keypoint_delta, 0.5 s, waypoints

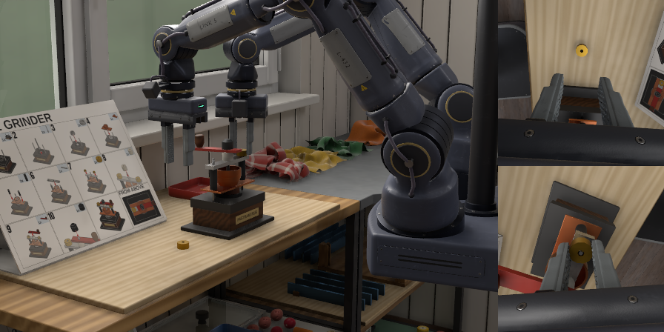R -17 344 1732, 0 100 0, 99 0 -13, 22. L -138 320 1521, 0 100 0, -84 0 55, 36. Base. Camera 520, 0 22 98, 100 0 0

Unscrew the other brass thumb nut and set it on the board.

R500501501531500478470500522 L500500501 B500500500
